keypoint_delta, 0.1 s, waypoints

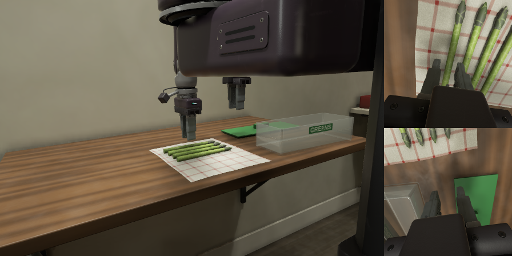R 148 122 884, 0 100 1, -48 -1 88, 30. L -20 205 818, 0 100 1, 48 0 -88, 26. Base. Camera 250, -1 22 98, 100 4 0

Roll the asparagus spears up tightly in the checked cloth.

R478512504498500501498500501 L487491500499501500500501500 B500499500
